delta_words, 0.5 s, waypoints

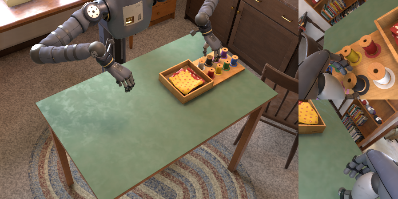R -64 1138 1079, 8 100 -3, 94 -9 -34, 29, tips 15 25 124, 21 69 125, 4 69 125, -13 70 121, -27 72 110. L 396 1244 1415, 0 100 0, -75 0 67, 47, tips 14 -16 124, 24 -78 126, 6 -77 125, -10 -40 63, -22 -40 58. Base. Camera 1310, 3 75 66, 100 -4 0

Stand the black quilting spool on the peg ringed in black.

R right 0 close 1t500500500i500501499l500500500 L up 44 away 2 tipaway 0 open 7t501502500i500497500m500496500r500500502l501500501 B500500500
